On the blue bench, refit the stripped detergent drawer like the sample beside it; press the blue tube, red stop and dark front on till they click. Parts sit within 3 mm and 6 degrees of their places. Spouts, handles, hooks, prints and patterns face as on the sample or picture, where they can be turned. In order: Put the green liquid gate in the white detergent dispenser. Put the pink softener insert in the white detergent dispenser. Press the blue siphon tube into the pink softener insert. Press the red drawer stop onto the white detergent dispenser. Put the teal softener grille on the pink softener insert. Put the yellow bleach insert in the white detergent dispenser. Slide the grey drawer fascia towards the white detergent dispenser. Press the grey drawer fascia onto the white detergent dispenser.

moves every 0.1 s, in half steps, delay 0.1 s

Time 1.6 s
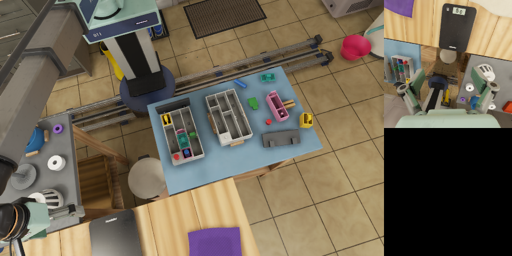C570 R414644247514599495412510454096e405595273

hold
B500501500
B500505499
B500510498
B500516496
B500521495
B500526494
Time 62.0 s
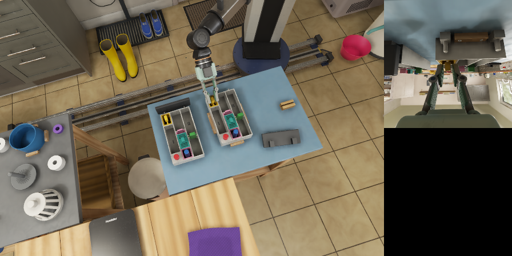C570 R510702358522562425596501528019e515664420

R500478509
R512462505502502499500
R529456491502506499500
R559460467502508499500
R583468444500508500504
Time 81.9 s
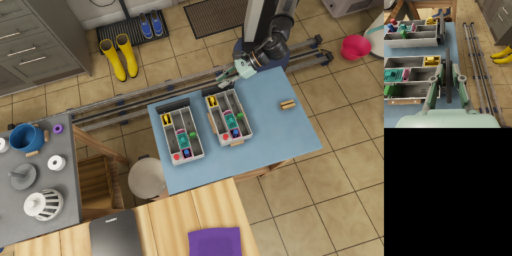C570 R520695374421557478473499596019e573660410

R527394508
R525398507
R519416505
R515440503
R508466502
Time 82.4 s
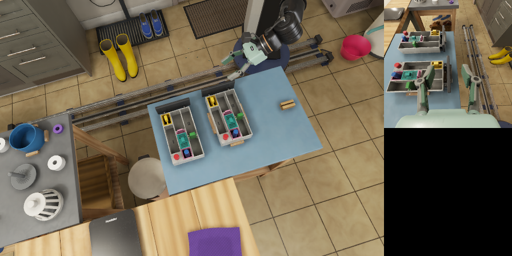C570 R526676375421557478473499596059e578645412

hold
R501494502
R500498500
hold
hold
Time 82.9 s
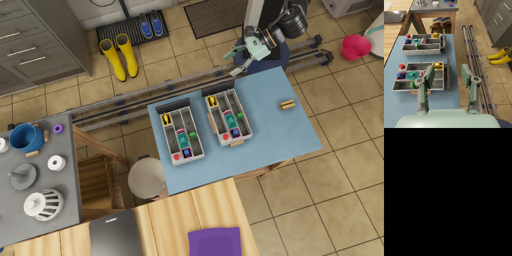C570 R527672375421557478473499596059e579641412

hold
hold
hold
hold
hold
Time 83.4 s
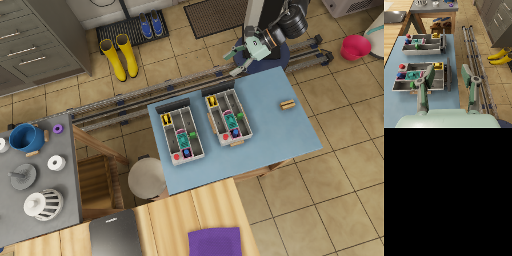C570 R527672375421557478473499596059e579641412

hold
hold
hold
hold
hold
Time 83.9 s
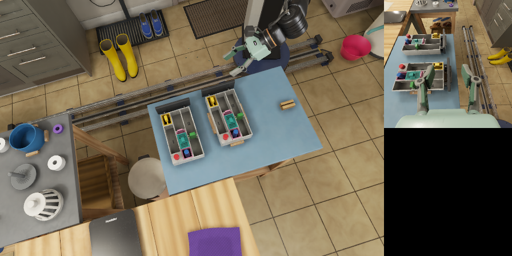C570 R527672375421556478473499596059e579641412

done
